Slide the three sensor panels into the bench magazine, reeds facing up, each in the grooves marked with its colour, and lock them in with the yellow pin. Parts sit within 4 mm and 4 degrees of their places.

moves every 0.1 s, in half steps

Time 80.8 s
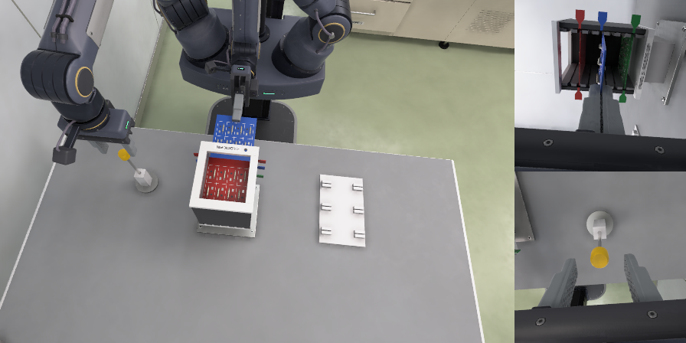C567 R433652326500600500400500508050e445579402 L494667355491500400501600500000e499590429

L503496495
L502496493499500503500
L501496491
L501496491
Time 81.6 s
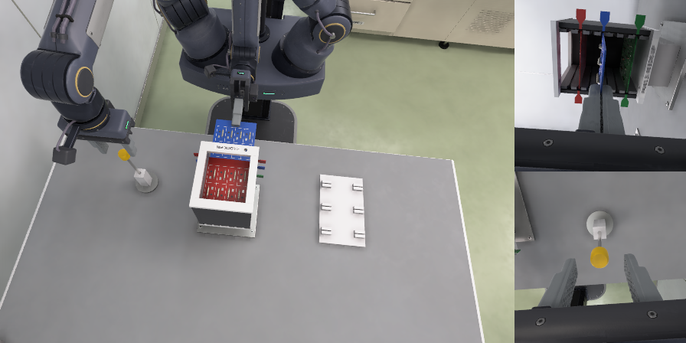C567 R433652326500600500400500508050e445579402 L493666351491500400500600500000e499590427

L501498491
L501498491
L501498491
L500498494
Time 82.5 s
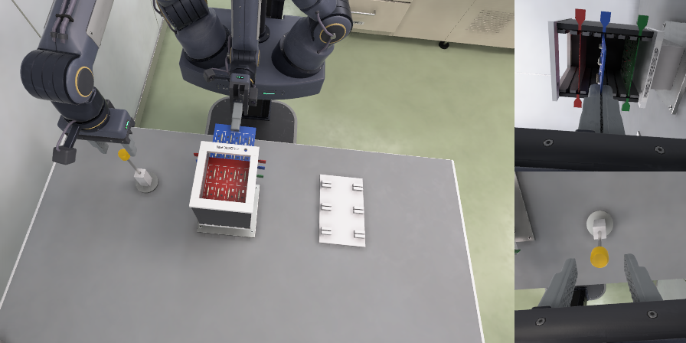C567 R433652326500600500400500508050e445579402 L493666347491500400500600500000e499590424

L499500458
L498500444
L496498432e501508460
L496498430e502510461
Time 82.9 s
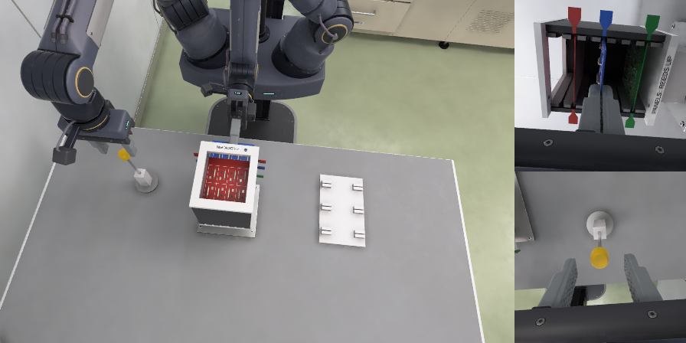C567 R433652325500600500400500508050e445579402 L492667334492500400500600500000e499592417

L496498432e501510460
L498498437
L499498452
L499500471
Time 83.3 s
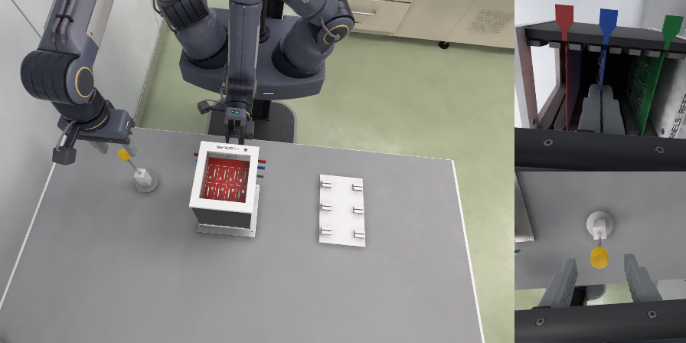C567 R433652325500600500400500508050e445579402 L491667322491500400500600500000e500594409

L500498487
L501498497
L503498501
hold
L503498501500500500514
L503498501500500500508
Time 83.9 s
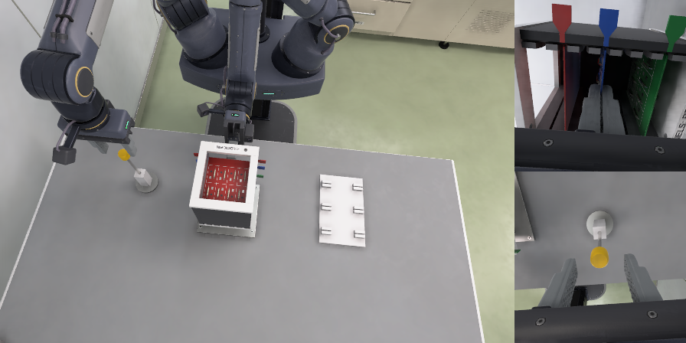C567 R433652326500600500400500508050e445579402 L491667321491500400500600500000e500594408

hold
hold
R503498501500500500503 L502500506
R503502503 L502500518
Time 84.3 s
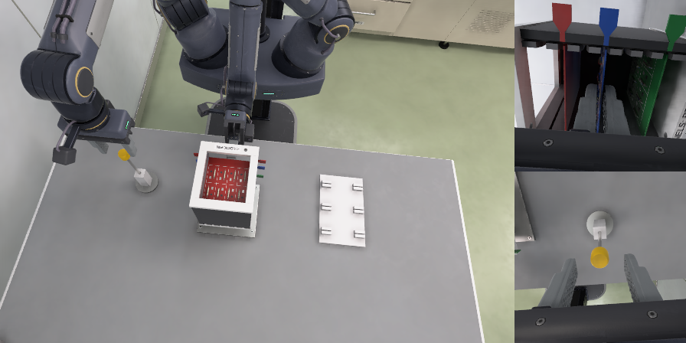C567 R433652325500600500400500508050e445579402 L491667322491500400500600500007e500594408

R503506503500500500494 L504498532
R501508504 L506498557
R501512504500500500486 L512498580500498500512e495490548
R504516505 L521500596e493490557
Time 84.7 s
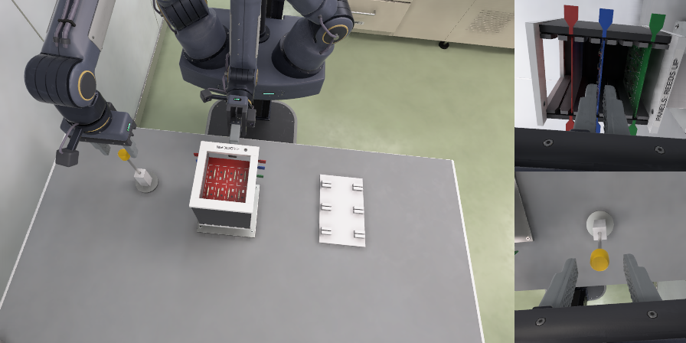C567 R433655326500600501400500508042e445579401 L493667335492500400500600500007e500592414

R503520503498500501487 L533502601500500500536e495492556
R503518503 L552504582e494498538
R503516501 L564506559499500503535e490506520
R503512501 L559506533
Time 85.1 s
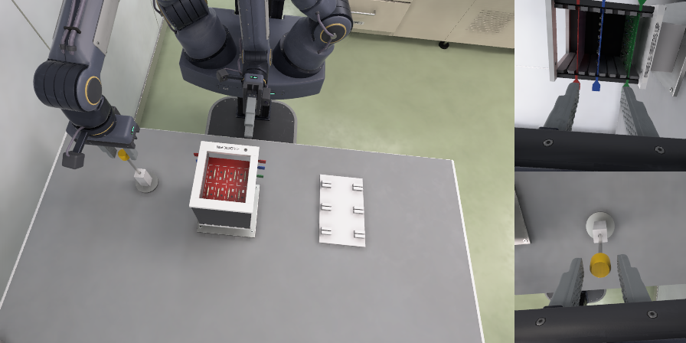C567 R434659326500600500400500508036e445579401 L503668350491500400500600500050e498591423

R503508501 L543506515
L525502505
R501498502500500500503
R501498502
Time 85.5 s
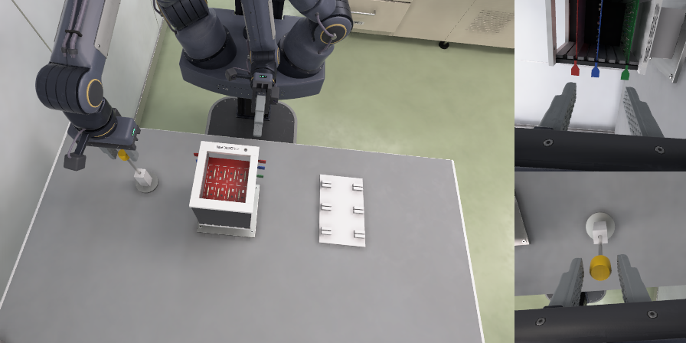C567 R433659326500600500400500508036e445579401 L507668351492500400499600500050e497593422

R501498502500502500464
hold
hold
hold
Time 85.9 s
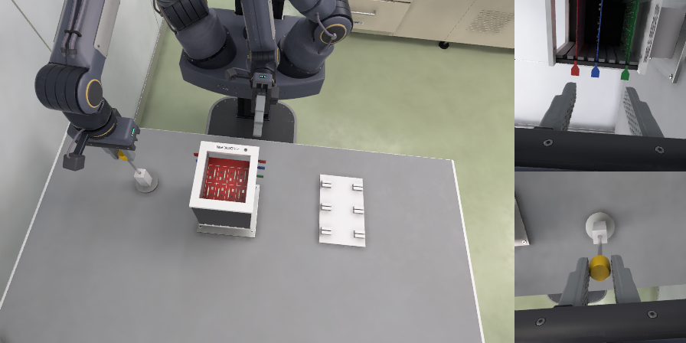C567 R433659326500600500400500509021e445579401 L507668350492500400499600500050e497593422

hold
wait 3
R503494501 L501496504
R503482501e502484499 L501484504e500484500
R503464501e500466500 L503466501e500466500
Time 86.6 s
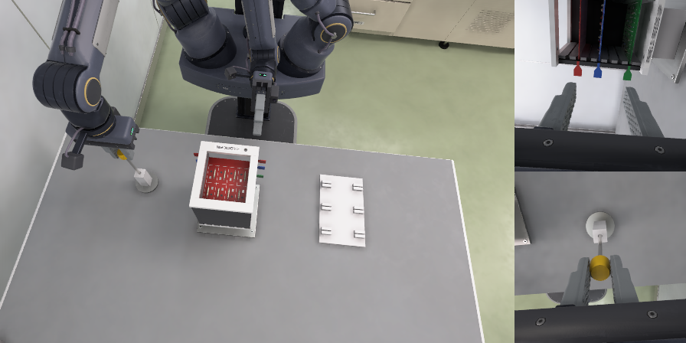C567 R433657326500600500400500509021e445579401 L507666351492500400499600500050e497592422

R503450503e500454500 L503450501500500500500e504450501
R501446504e499454503 L503446501e511444503
R501448502e500456500 L503450501e509448501
R503452501e500456500 L503452501e504454499
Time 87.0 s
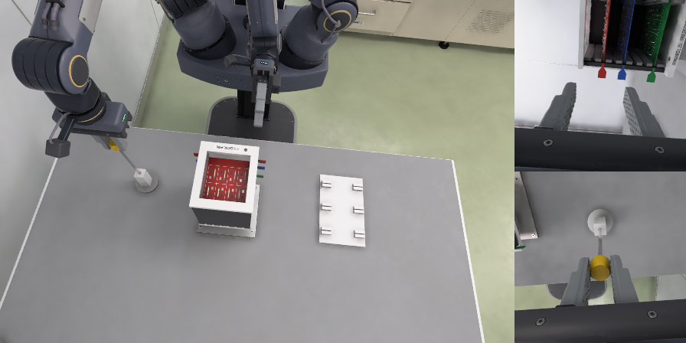C567 R433646326500600500400500509021e445569401 L507656351492500400500600500050e499581423

R503458501e501458497 L501458502e499458498
R503456501e500458500 L501456502e499458498
R501462504e501458497 L503462503e493464498
R501474504e501462496 L503474503e484478495
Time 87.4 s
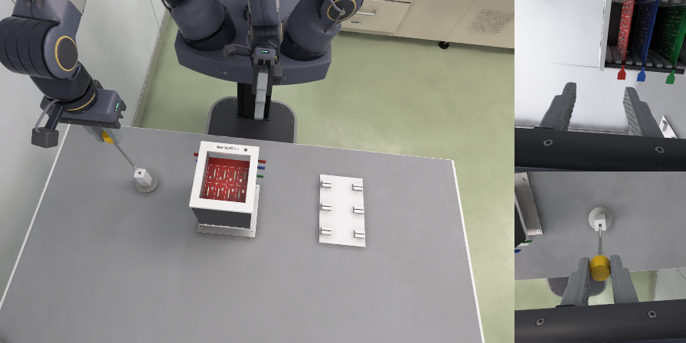C567 R433638326500600500400500509021e445560401 L507647351492500400499600500050e499572422

hold
hold
R503498501
hold
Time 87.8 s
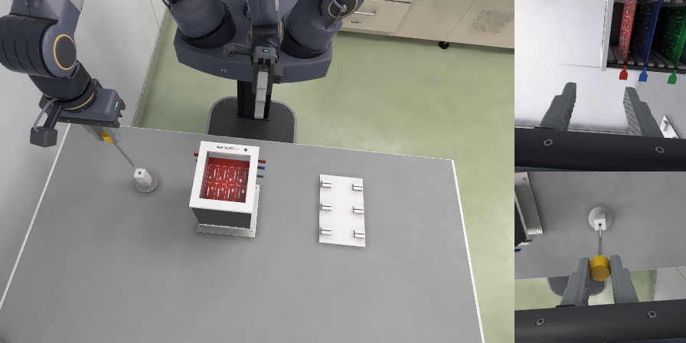C567 R433638326500600500400500509021e445558401 L507647351492500400500600500050e497572422

hold
R503482501
R503464501
R507440502
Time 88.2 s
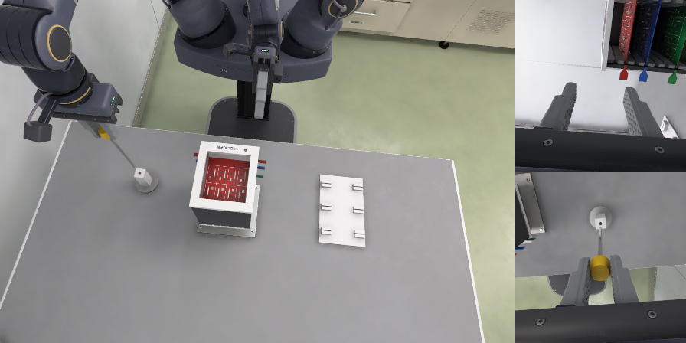C567 R433634326500600500400500509021e445557401 L507647351492500400500600500050e497571422

R514420504
R530400501
R544396500500498500500
R566402497
